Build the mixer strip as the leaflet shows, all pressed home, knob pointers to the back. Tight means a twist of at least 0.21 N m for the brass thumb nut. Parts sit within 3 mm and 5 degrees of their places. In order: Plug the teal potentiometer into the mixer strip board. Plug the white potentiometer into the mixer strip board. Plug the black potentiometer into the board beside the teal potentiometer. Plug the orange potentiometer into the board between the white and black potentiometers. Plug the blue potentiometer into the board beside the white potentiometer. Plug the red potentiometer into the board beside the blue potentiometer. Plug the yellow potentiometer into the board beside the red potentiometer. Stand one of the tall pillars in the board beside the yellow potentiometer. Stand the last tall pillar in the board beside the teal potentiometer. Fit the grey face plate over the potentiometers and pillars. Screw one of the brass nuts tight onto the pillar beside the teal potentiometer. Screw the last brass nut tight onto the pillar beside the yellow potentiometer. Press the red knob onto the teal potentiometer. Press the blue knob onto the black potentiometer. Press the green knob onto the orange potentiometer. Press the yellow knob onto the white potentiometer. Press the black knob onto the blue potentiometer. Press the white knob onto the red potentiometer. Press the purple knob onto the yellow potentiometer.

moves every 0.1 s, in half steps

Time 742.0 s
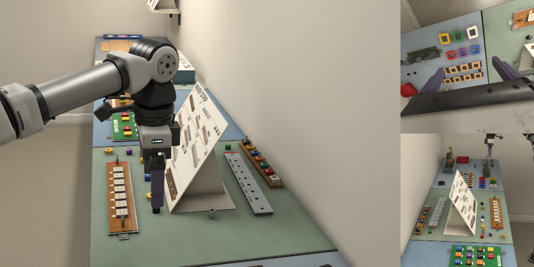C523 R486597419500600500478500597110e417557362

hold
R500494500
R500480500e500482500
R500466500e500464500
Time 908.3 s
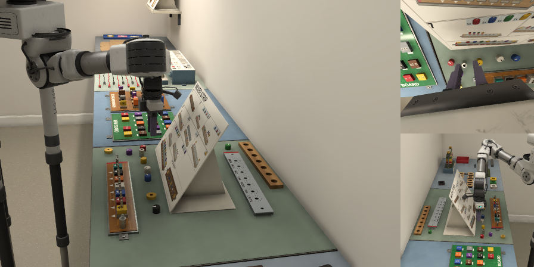C523 R466644590500600500535500406027e472558503

B515466510
B515464511
B516462512
B517460512
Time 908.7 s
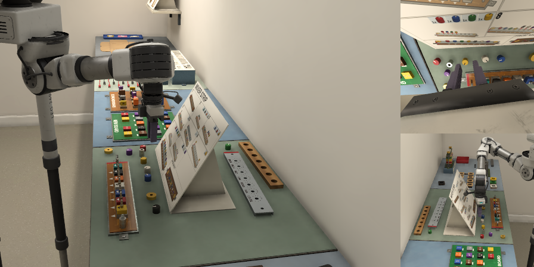C523 R467644577500600500538500407027e476558491

B518459512
B518457512
B519456513
B519456513
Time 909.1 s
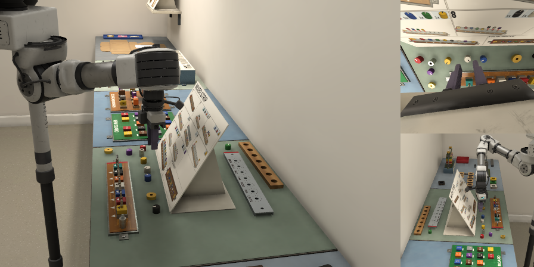C523 R470644562500600500541500409027e482558476

B519456513
B519455514
B520455514
B520455513
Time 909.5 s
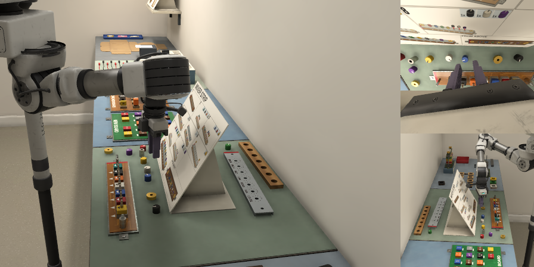C523 R473644547500600500545500411027e488558462

B519455513
B519456513
B518458513
B518459512
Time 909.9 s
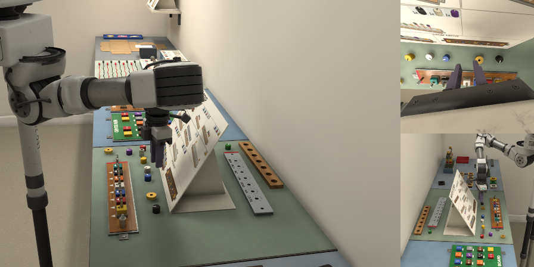C523 R476644531500600500548500412027e495558447

B517460512
B517461512
B516463511
B515465510
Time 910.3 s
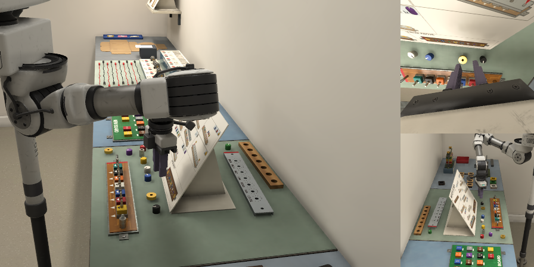C523 R480644518500600500551500414027e502558434

B513468509
B512470509
B511473508
B511476508
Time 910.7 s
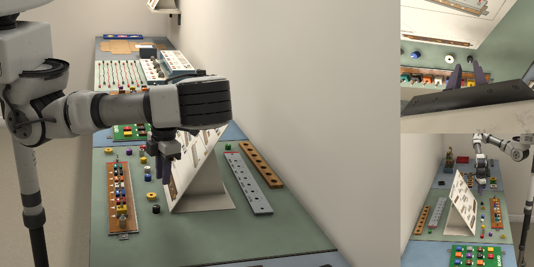C523 R483644508500600500554500416027e507558425

B510479507
B508481506
B506484504
B505488503
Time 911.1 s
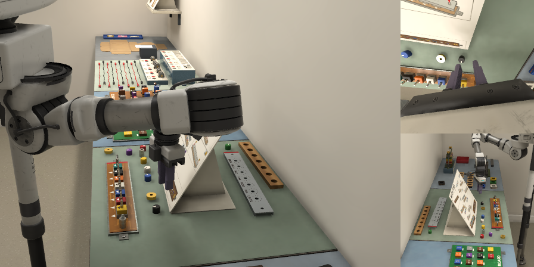C523 R485644501500600500555500417027e511558419

B504491502
B502494502
hold
hold
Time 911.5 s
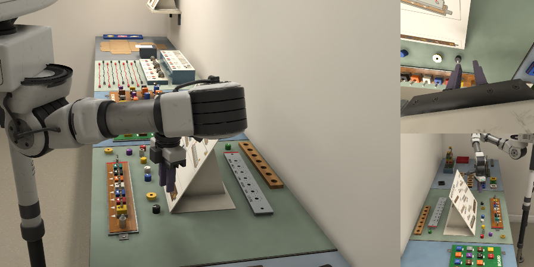C523 R486644499500600500556500417027e512558417

hold
hold
hold
E502500
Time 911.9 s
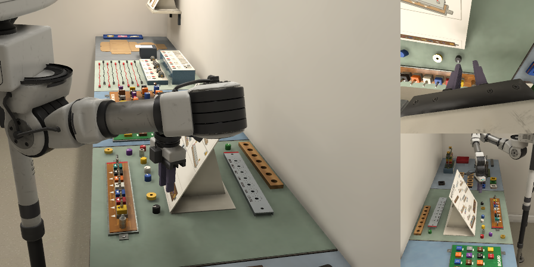C523 R486644499500600500556500417027e512558417

E517500
E545500
E577500
E598500
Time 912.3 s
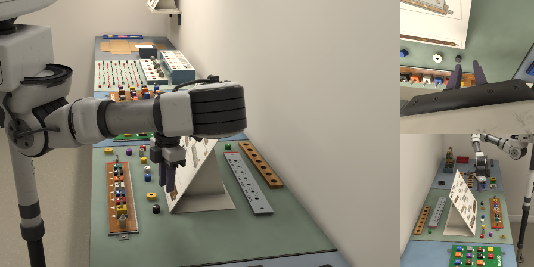C523 R486644499500600500556500417027e512558417

E600500
E580500
hold
hold
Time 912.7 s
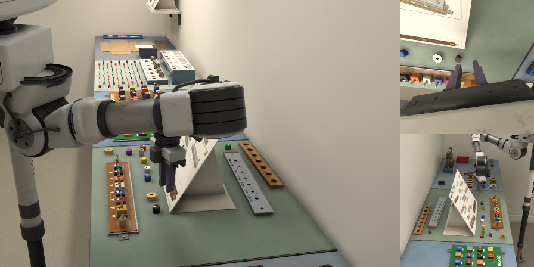C523 R486644499500600500556500417027e512558417

hold
hold
hold
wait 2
R490502524
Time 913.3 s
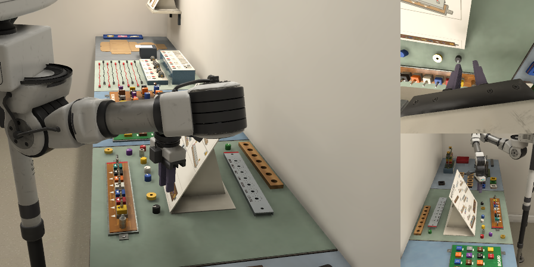C523 R486644499500600500556500417027e512558417

R479502552500502500505
R466504579500508500500
R457506600500514500500
R453506611500518500500
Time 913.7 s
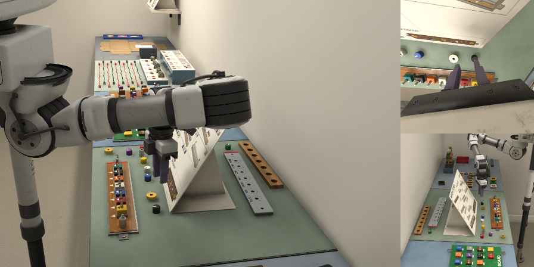C523 R479644515500600500551500414032e516560436

R452506615500522500500
R452506615501524498500
R453504613501524498500
R451504612500524500500
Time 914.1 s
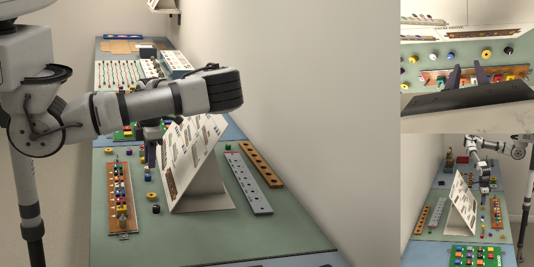C523 R468646540500600499535499406032e514564465

R450506614502524501500
R452506615503524499500
R454506615501524498500
R453510613500522500500
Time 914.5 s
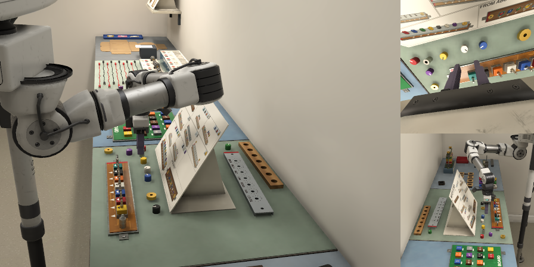C523 R457647565500600499518499402032e504568490

R455516605502520501500
R466528586503514499500
R476538562503508499500
R489538534
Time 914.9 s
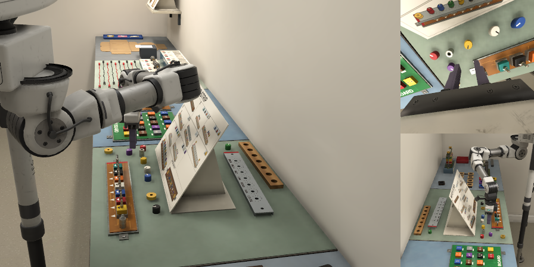C523 R449652583500600499507499400032e492574506

R498532514
R501518503
R500506500
hold
hold
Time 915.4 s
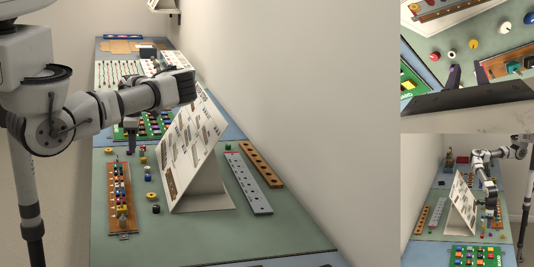C523 R448657585500600500507500400032e490576507

R517502518
R532504536
R532508538
R526512530
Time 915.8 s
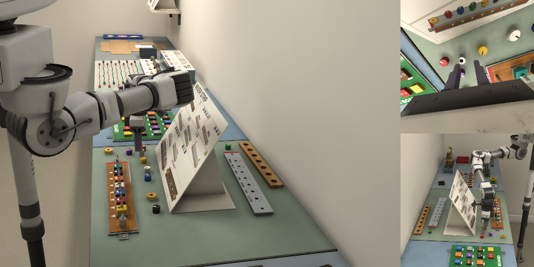C523 R454658591500600500507500400032e488578509

R515522518
R504530506
R500526500
R500516500
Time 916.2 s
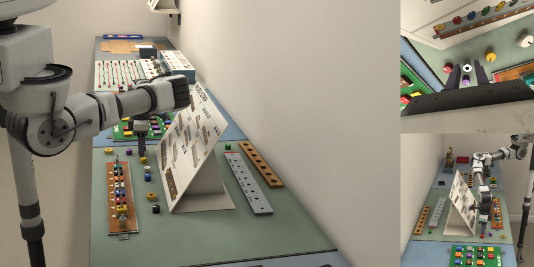C523 R455663593500600500507500400032e487581511

R500508500
hold
hold
R500500500500500500468
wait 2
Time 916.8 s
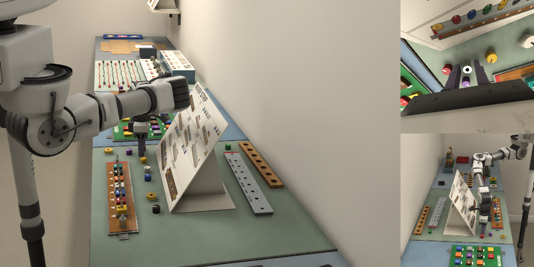C523 R455664593500600500507500400032e486582511

hold
hold
hold
hold
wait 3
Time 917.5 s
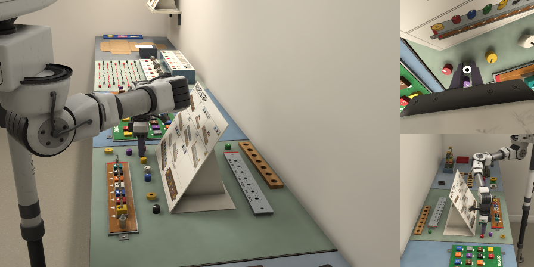C523 R455664593500600500507500400016e486582511

R500478500
R500452500
R499428497
R490420486
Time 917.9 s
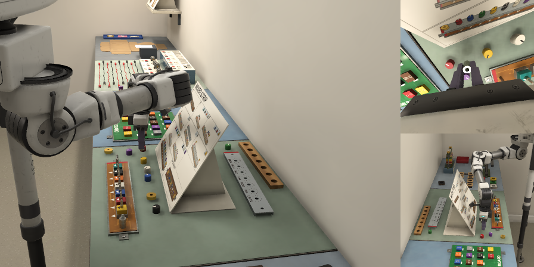C523 R455655593500600501507501400016e488577510

R471436461
R451460438
R441482424
R439496421
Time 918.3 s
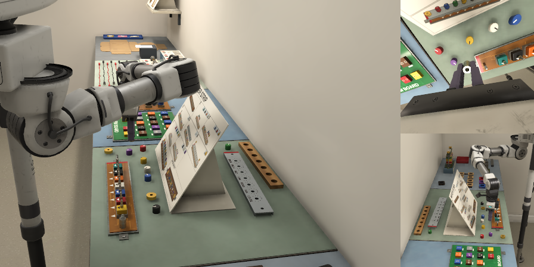C523 R446645581500600501507501400016e492569505

R448512433
R462522450
R479526474
R492526491
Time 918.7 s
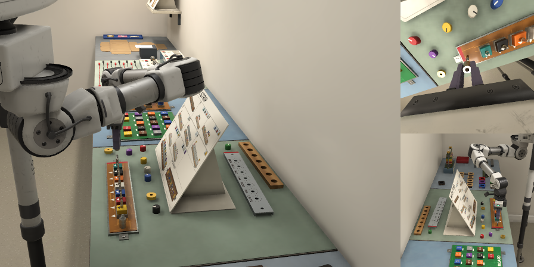C523 R438649571500600501507500400016e494569502

hold
R500506500
hold
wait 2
R500502500
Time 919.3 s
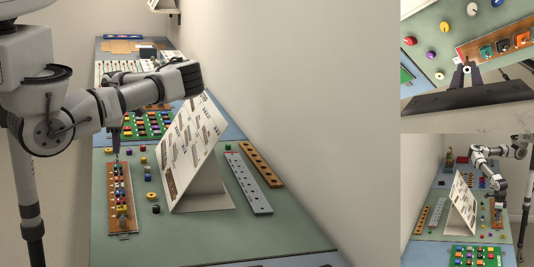C523 R438651570500600500507500400016e494570503

R500504500
R502508501
R502512501500500500509
R500512500
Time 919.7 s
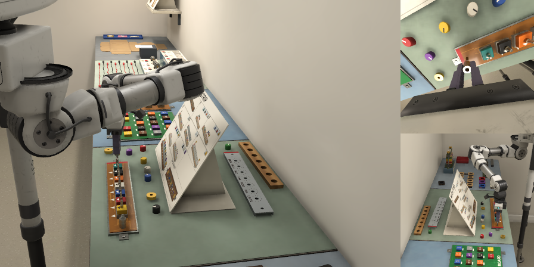C523 R438653570500600500507500400016e494571503

R500510500
R500510500
R500512500
R500512500
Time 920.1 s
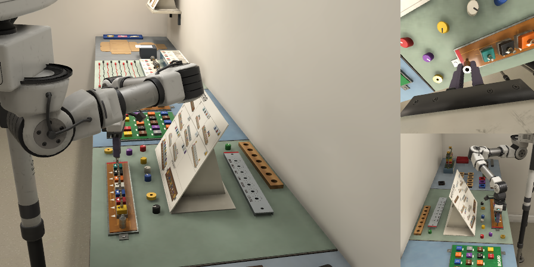C523 R438655570500600500507500400017e494572503

R500510500
R498510499
R498512499
R500514500
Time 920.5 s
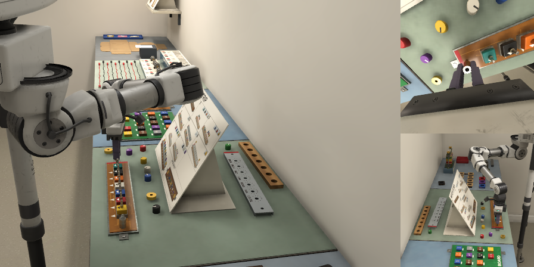C523 R438658570500600500507500400017e494573503

R500512500
R500510500
R500512500
R500512500
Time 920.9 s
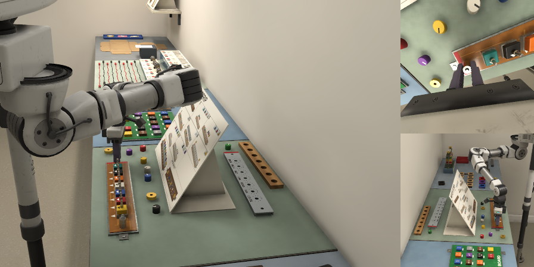C523 R438660570500600500507500400017e494575504

R500510500
R500510500
R500510500
R500508500
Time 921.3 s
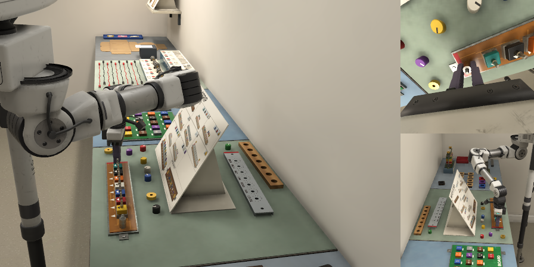C523 R438662570500600500507500400017e494576504

R500504500
hold
hold
R500500500
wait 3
R500500500500500500510
hold
hold
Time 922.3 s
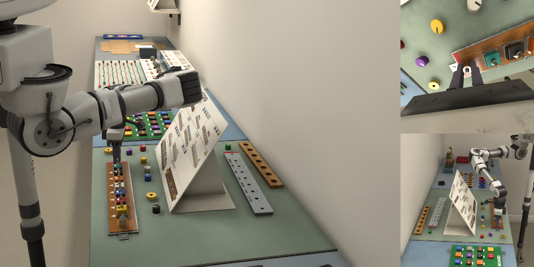C523 R438662570500600500507500400024e494576504

hold
hold
hold
R500492500
R500468500
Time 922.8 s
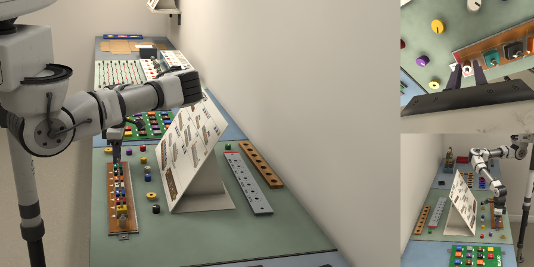C523 R438660570500600500507500400027e494575504

R500438500500500500540
R500406500500500500540
R502384501498498499540
R502376501498494499540
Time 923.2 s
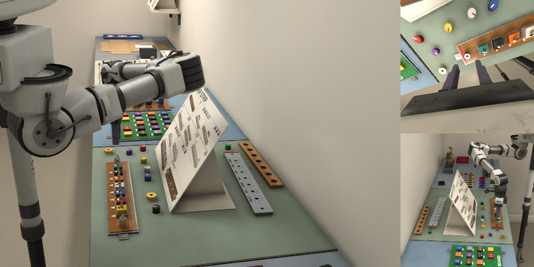C523 R438639570500600500508500400045e494565502

R499374502500490500531
R499374502500484500500
R502374501500478500500
R504376499500472500500
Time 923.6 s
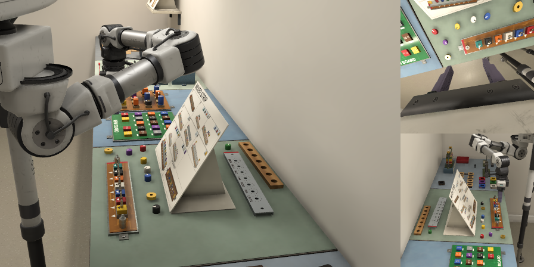C523 R438611570500600501522501402069e493552498

R518382497498468499500
R545398491498466499500
R577424483500466500500e527486456
R604458477500466500500e543506445
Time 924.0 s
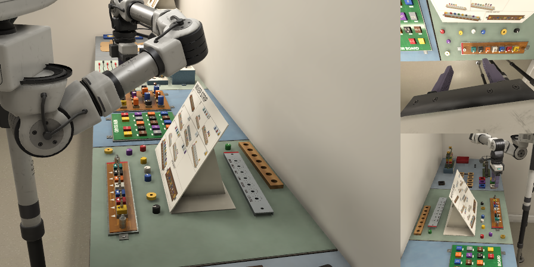C523 R450591568500600501546500411069e495545492

R618484473499464502500
R623498473499464502500
R625502471498464499500
R623500471501464498500
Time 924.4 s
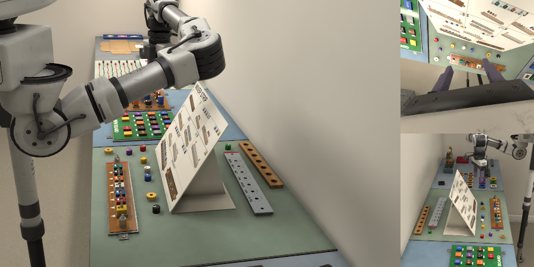C523 R476591562500600500568500426069e505549479

R623500471500464500500
R623500471500464500500
R623500473500464500500
R623500473501464498500
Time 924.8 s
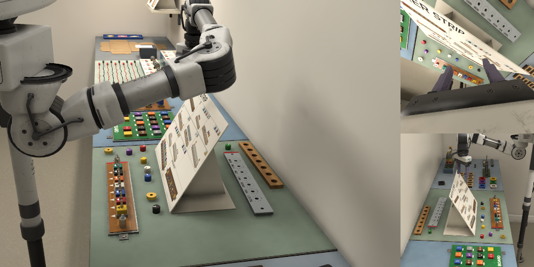C523 R503591555499600500585501447069e510552468

R623502473501462498500
R623500473498462499500
R623506473498464499500
R618518473501464498500
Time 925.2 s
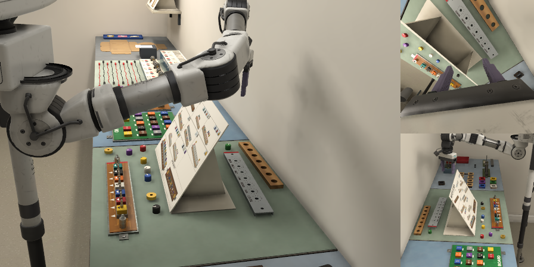C523 R530592549500600500596500472069e512555463

R607540476501464498500
R582574480500462500500
R554604488500464500500e513560492
R527620494501466498500e514568488
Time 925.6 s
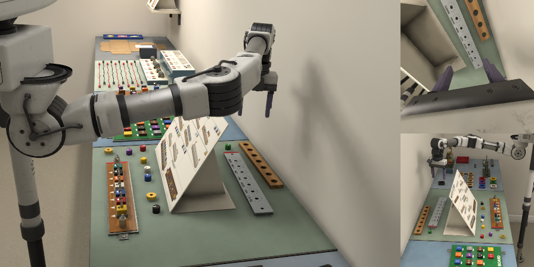C523 R546609545500600500600500498069e515564462

R509624499501468498500
R499624502500474500500
R497626501500480500500
R498624499502486501500
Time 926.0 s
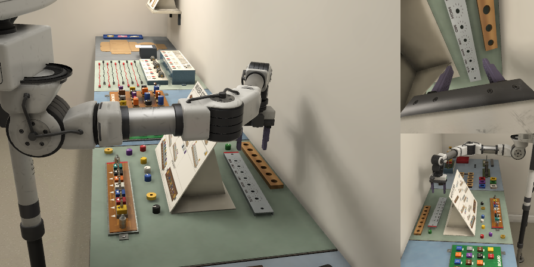C523 R546636546500600500599500516069e516578460

R500614500502492501500
R500596500
R497576501501498498500
R500552500
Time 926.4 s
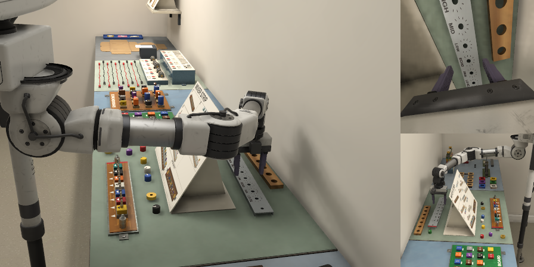C523 R546656545500600500598500519069e516588460

R500530500500500500500
R500512500
hold
hold
hold
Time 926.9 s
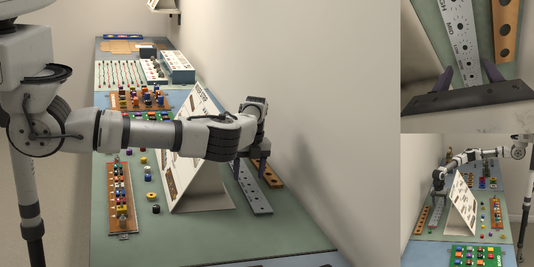C523 R546659545500600500598500519069e515590461

Re502482501
Re504454508
R500500500e503438511
hold
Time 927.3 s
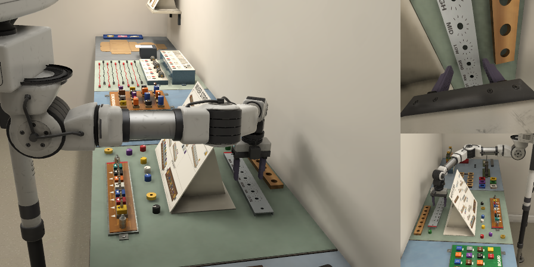C523 R546659546500600500598500519069e516582462

R499500497e496434520
Re491418527
Re488430530
R501502498499500502500e485448533
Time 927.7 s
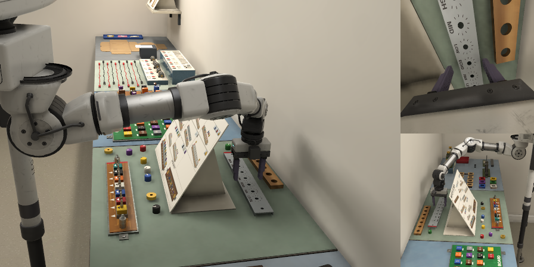C523 R546658546500600500598500519069e514568466

Re482450530
Re481454534
Re482462530
hold
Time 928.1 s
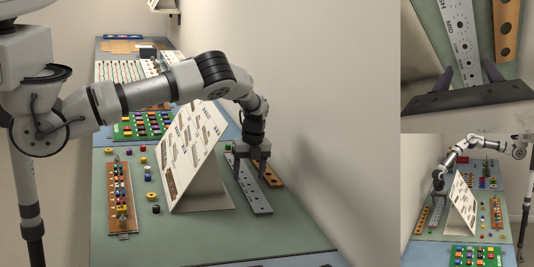C523 R546658546500600500598500519069e510559473

R501500498
hold
hold
hold
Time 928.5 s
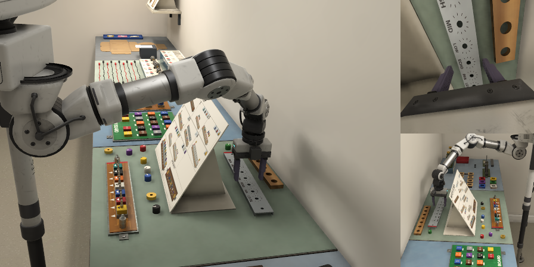C523 R546658545500600500598500519069e510558473

R497504522500502500500
R495508542e496534530
R493516546500502500500e499548529
R499520535e500548519
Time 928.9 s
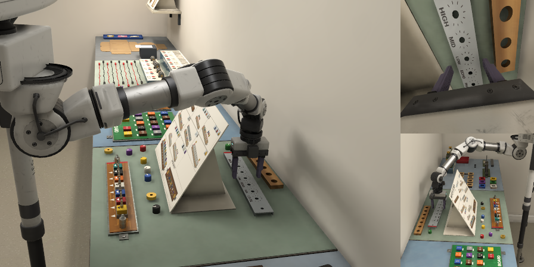C523 R545661553500600500598500518069e509564478

R500522521501502498500e501538509
R499522508e502526501
R500518500e504520499
R500514500e504518495
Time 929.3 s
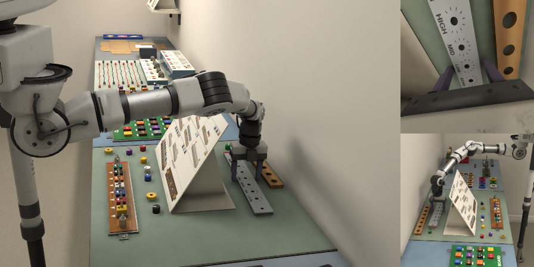C523 R545665555500600500599500517069e510571479

R500508500
R500504500
hold
R498500499500500500460
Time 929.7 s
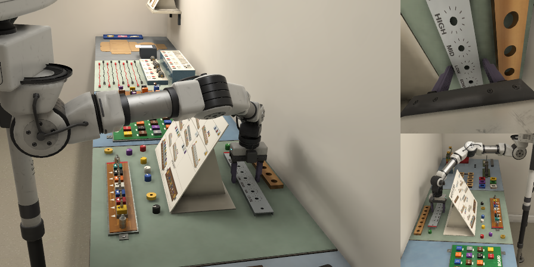C523 R545666555500600500599500517069e510572479

R500500500500500500460
R500500500500500500460
hold
R500500500500500500460
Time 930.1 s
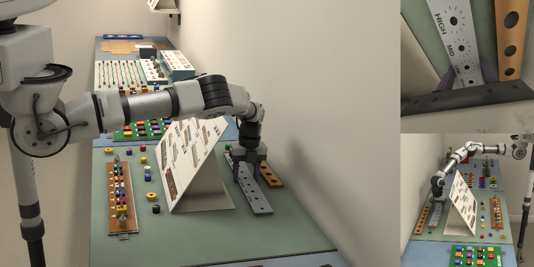C523 R545666555500600500599500517056e510572478

R500500500500500500490
R500500500500500500490
R500500500500500500490
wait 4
R500474500
R500444500
R502410501
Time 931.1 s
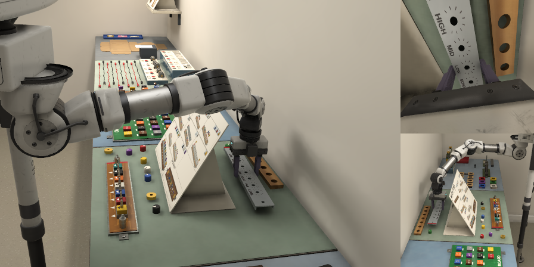C523 R545658555500600500599500517056e510569477

R500388500
R502376501
R500376500
R499376502
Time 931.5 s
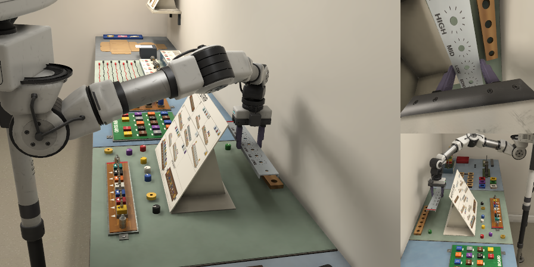C523 R545632555500600500598500517056e509555474

R501374503e490456492
R502374501
R498378499500498500500e489466496
R482384496e495476490
